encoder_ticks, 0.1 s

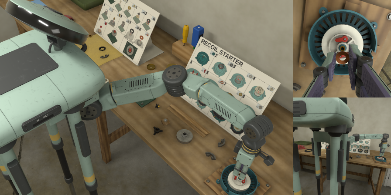R joints 32 106 92 62 74 96 -19, 505 -569 95, -1 1 -100, -97 -25 1, 20. Torso joints 619. Base. Camera -199 -854 1163, 46 53 -71, 76 -65 0
2410,3256,3096,2757,2892,3142,1828,20,619,0,0,2048

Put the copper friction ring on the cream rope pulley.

2412,3242,3104,2761,2904,3121,1823,17,619,0,0,2048
